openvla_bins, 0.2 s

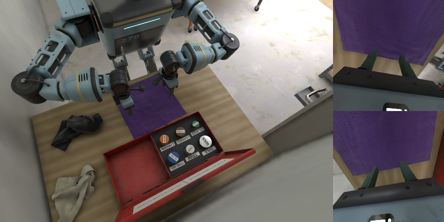R -192 -19 900, -4 46 89, 49 78 -39, 60. L 5 -116 967, -5 44 90, -48 -80 37, 61. Base. Camera 1690, 5 -45 -89

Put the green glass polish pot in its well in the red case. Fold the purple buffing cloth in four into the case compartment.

127 131 134 128 128 128 139 128 131 133 128 128 128 141 128 128 128
